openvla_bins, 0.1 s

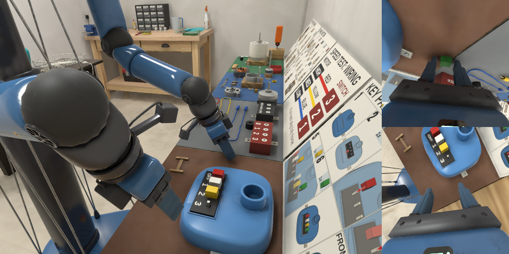R -53 120 391, 29 63 72, 79 27 -55, 61. L 115 72 727, 46 74 48, -14 -48 87, 42. Base. Camera 443, -5 -87 -49

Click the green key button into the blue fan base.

128 128 128 128 128 128 165 128 128 128 128 128 128 37 128 128 128
